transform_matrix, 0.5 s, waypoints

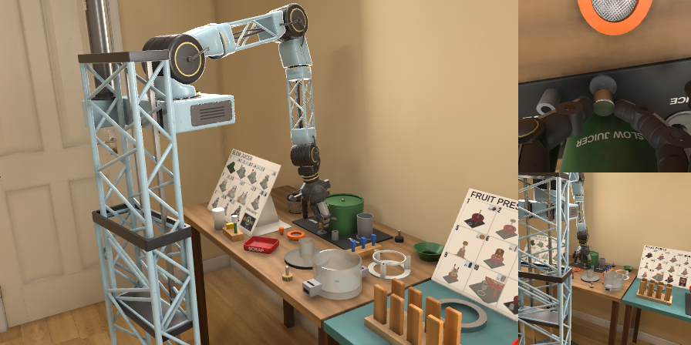R 621 -50 59, 25 -6 -97, 41 91 4, 20, tips 0 -24 175, 30 98 175, 0 20 177, -30 95 177. Camera -668 -1169 707, 64 73 -25, 74 -67 -5
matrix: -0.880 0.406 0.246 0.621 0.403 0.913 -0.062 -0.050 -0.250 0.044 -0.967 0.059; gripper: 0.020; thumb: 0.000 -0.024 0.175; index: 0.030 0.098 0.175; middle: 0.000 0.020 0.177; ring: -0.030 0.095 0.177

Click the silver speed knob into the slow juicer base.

matrix: -0.878 0.408 0.250 0.621 0.407 0.912 -0.062 -0.050 -0.253 0.048 -0.966 0.055; gripper: 0.006; thumb: 0.000 0.009 0.159; index: 0.030 0.097 0.176; middle: 0.000 -0.026 0.149; ring: -0.030 0.094 0.177
